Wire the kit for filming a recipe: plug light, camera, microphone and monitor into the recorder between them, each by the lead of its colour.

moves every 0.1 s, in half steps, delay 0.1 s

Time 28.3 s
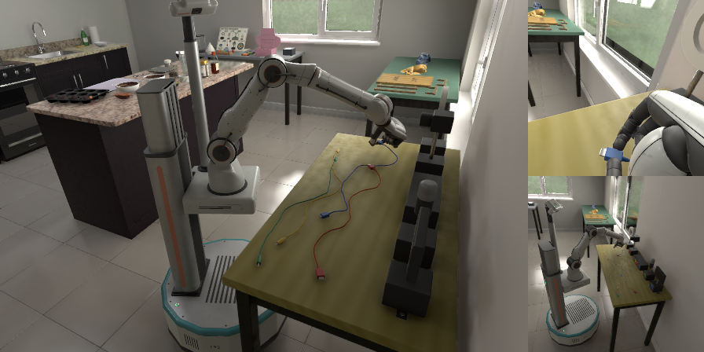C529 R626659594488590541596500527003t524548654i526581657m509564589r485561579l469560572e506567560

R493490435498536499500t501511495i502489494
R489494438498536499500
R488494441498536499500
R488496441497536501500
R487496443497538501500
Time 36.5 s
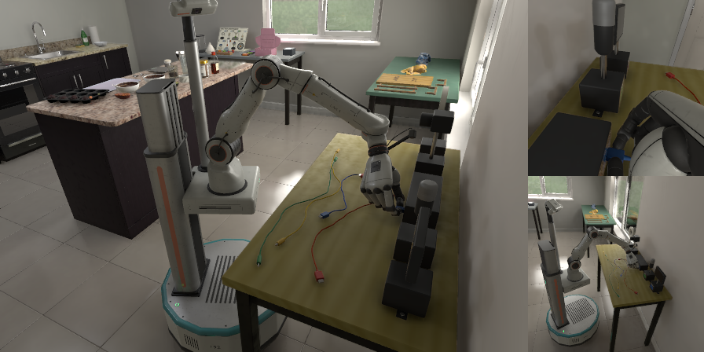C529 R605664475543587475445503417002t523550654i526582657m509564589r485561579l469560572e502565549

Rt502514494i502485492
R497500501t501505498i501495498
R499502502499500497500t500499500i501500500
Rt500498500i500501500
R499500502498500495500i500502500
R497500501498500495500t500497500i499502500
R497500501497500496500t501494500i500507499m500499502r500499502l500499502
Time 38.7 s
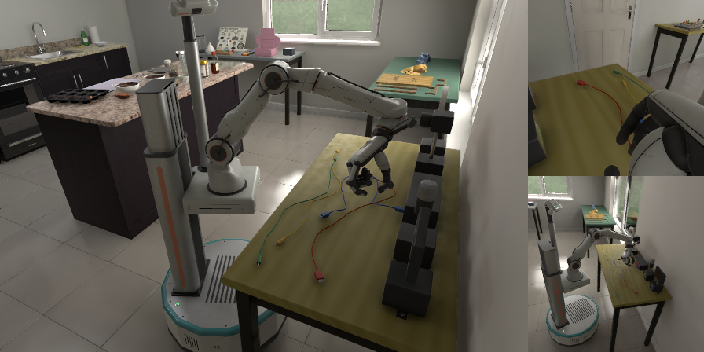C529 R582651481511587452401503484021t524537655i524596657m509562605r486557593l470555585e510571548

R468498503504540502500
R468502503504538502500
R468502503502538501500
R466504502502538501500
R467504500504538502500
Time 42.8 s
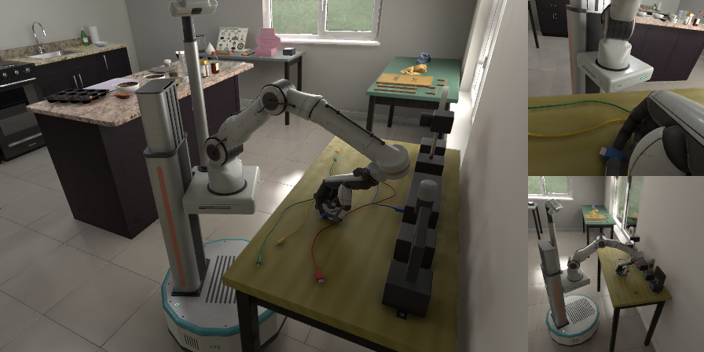C529 R546671480464591478449500586004t525547655i526583657m509562605r486557594l470556584e510580524

Rt501509495i501491494m500499495r500500496l501500496
Rt501506497i501494497r500500496
Rt500503499i500497499m500500495r500500496l501501496
Rm500500495r500500496
Rr500500496l500501497
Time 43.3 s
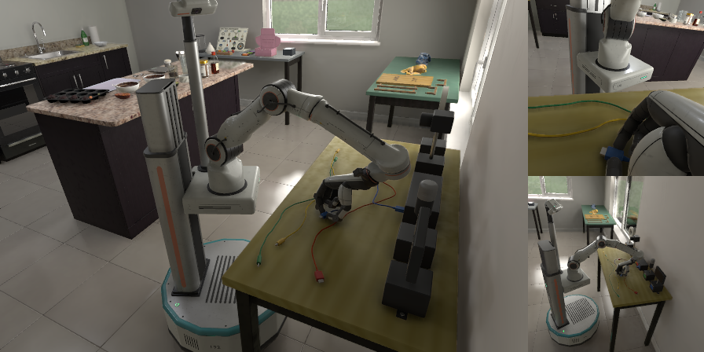C529 R546671480464591478449500586002t525548653i526582656m509561600r486557589l470556580e510580524

Rt500503499m500500496r500501496l500501497
Rt500505499i501495498m500500496r500501496l500501497
hold
R498490499500496500500m500501496r499501497l500501497
R499478497500492500500
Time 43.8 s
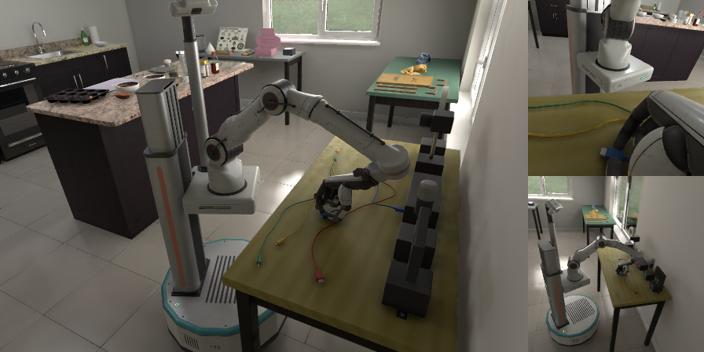C529 R546671480464591478449500586002t524548654i526582656m509561593r486558583l470558575e510580525

R497468492501486498500
R497462483500480500500m500502498r500502498l500501499
R497462470500472500500t501505498
R497466459499466502500t501506498i501494498r500502499
R494472455499464502500t501507497i501492497r499502499
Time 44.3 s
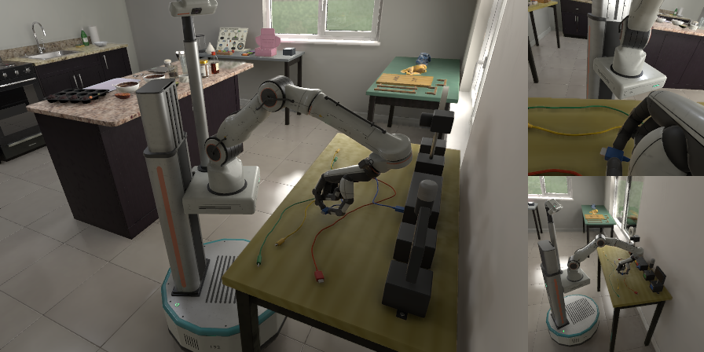C529 R546662474470591472433500574004t524548654i526582656m509564589r486560580l469559572e508577527

R496480456499464502500t501508497i501491496
R496486456497464501500t502510496i502491495
R498490457497464501500t502511496i502490495
R497490459498462499500
R496492461500462500500
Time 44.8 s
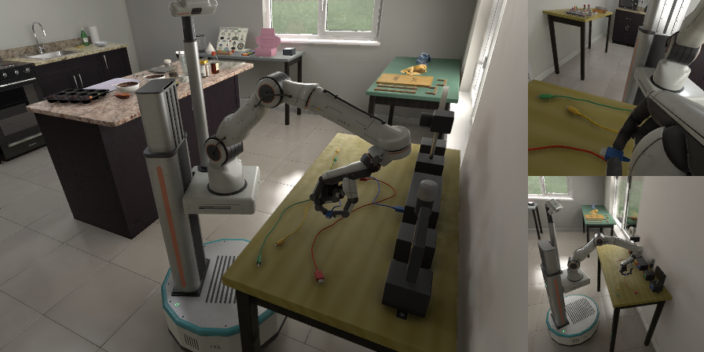C529 R546658463479591464413500550003t525549654i526582657m509564589r485561579l469560572e506575529

R496492461499464502500
R497494459497464501500
R496496461498462499500
R497498463498462499500
R498498462498464499500
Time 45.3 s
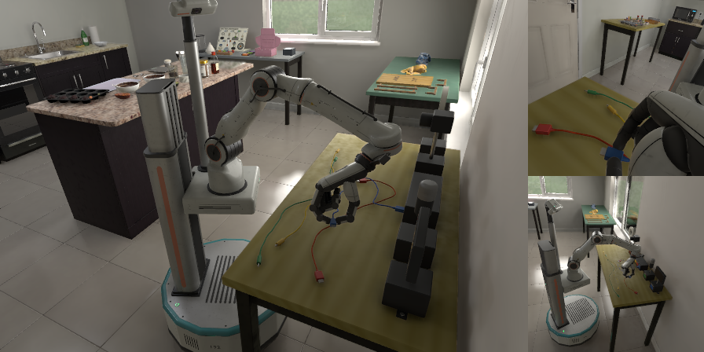C529 R546657450495591459401500513003t525549654i526582657m509564589r485561579l469560572e500569532

R498498462500464500500
R496498461500464500500
R496500461499464497500
R499500460499464497500
R499500460498464499500
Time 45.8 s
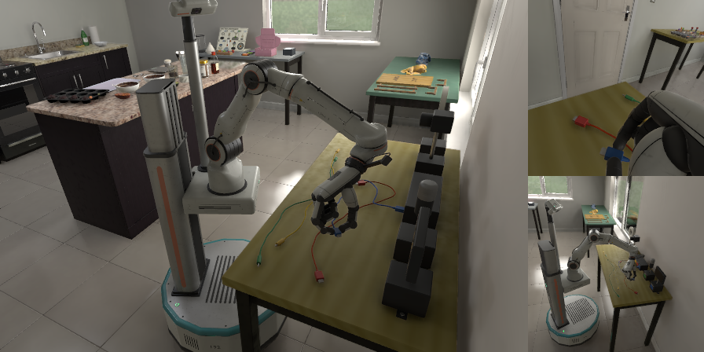C529 R547657440508591459402500482003t525549654i526582657m509564589r485561579l469560572e494565534

R499502460498462499500
R502502459500462500500
R500504458500464500500
R501504456499464497500
R502506454499464497500
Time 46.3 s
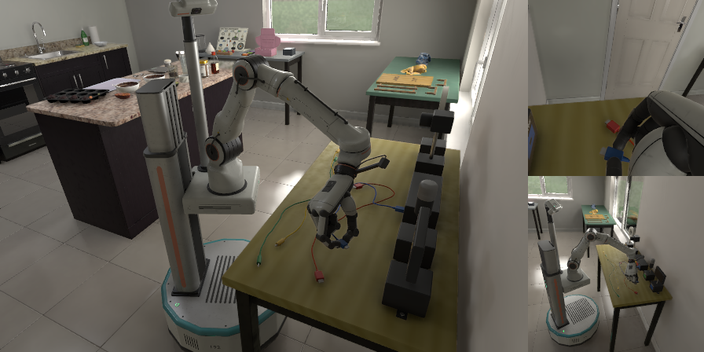C529 R548658427522591465416500446003t525549654i526582657m509564589r485561579l469560572e487561534

R505506452498464499500
R509508449498464499500
R511510448501464498500
R515512450501468498500
R516514457498474499500
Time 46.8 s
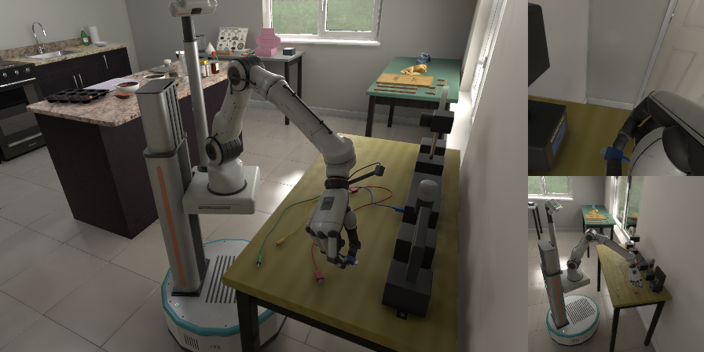C529 R551661415532591475437501422003t525549654i526582657m509564589r485561579l469560572e484561530

R517512468496482498500
R516508481499488497500
R509504491499494497500
hold
Rt501508496i502491495
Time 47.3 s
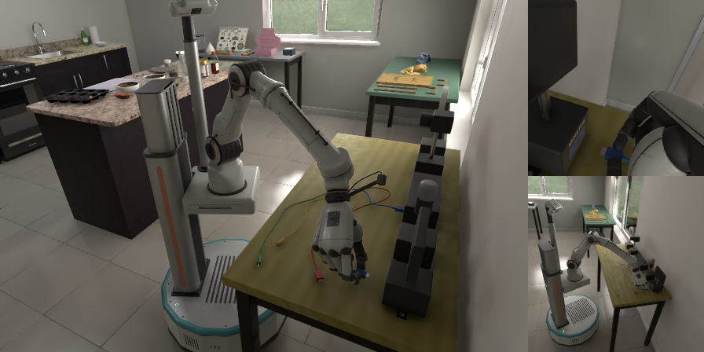C529 R556664407536591480451501413003t525549654i526582657m509564589r485561579l469560572e485564525

Rt501505498i501494497
Rt501504499i501496498
hold
hold
hold
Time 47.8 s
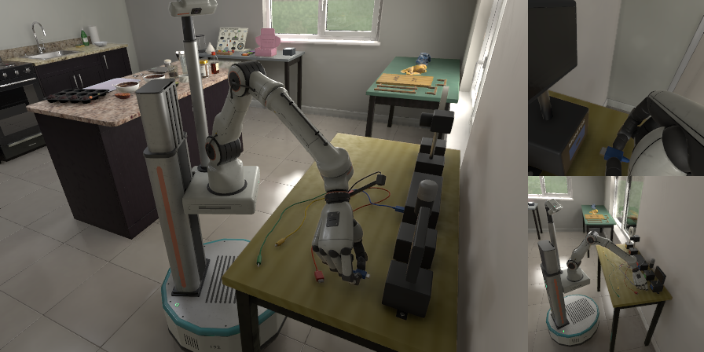C529 R555664407537591480451501413004t525548655i526582657m509564589r485561579l469560572e485564525

hold
hold
R516496490500498500500
R532496480503496499500
R536498479503496499500
R529498485501496498500t500506497i500494497
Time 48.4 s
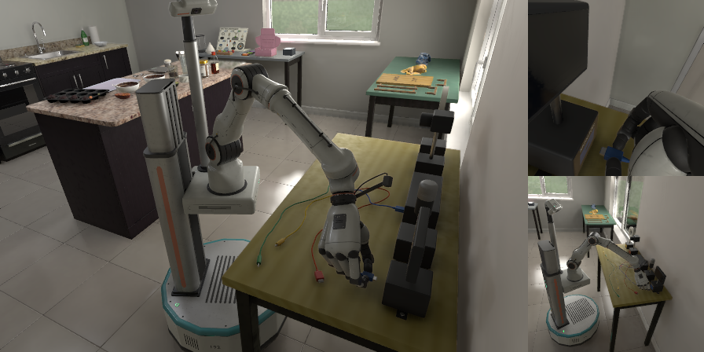C529 R561664404537591482452502412004t525548655i526582657m509564589r485561579l469560572e488567522

R519496493t501507497i501493497
R508496497t500506497i501494497
R505496498500502500500t500504499i501496498
R505496498500504500500
R504498500
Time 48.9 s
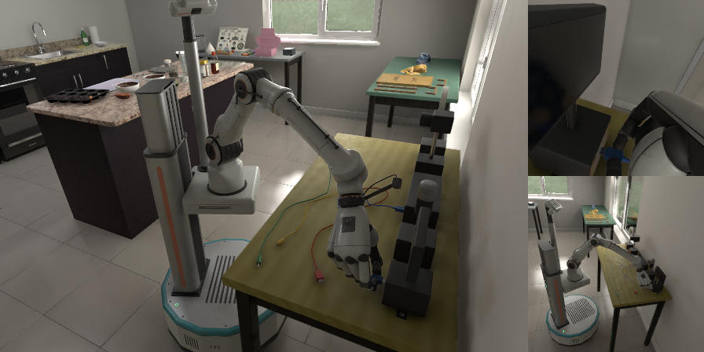C529 R564664402537591482452502412004t525548654i526582657m509564589r485561579l469560572e490569520

R504498500498502499500t501505498i501495497
Rt501506498i501494497
Rt502507497i501493497
Rt502508497i501492496
R502498501500500500500t502509497i502491496
